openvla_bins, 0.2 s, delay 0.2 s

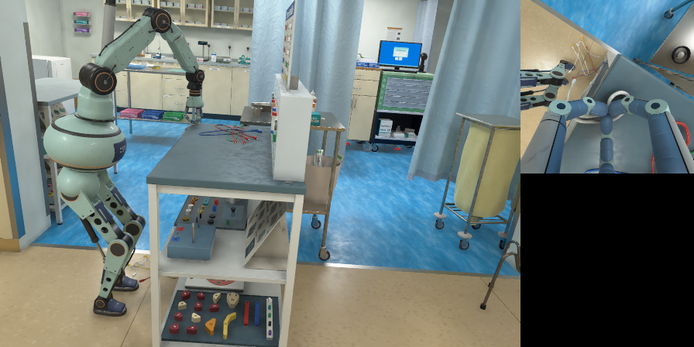R -353 -270 2116, -6 94 34, 100 6 2, 5, tips 0 -8 132, 9 5 133, -11 5 131. Base. Camera 1336, 7 -94 -33

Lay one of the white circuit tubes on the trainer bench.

128 128 128 128 128 128 38 128 124 129 131 129 130 126 129 130 128 128 128
